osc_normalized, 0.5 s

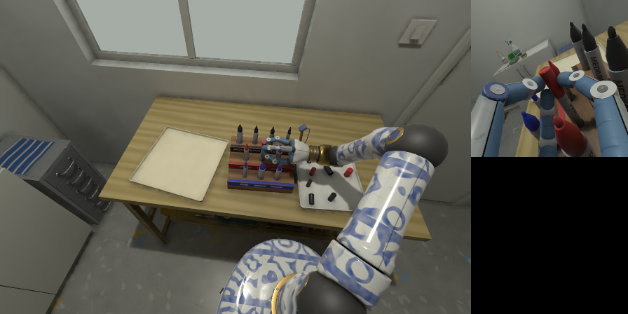R 518 120 165, 1 100 1, 53 0 -85, 13, tips 0 -14 145, 19 9 147, -9 2 146. Base. Camera 15 161 751, 61 8 -79, 13 -99 0

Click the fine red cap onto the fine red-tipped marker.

[0.000, 0.000, 0.000, 0.000, 0.000, 0.000, 0.72, 0.000, -0.019, 0.000, 0.053, 0.031, 0.009, -0.042, -0.001, 0.006, 0.000, 0.000, 0.000]
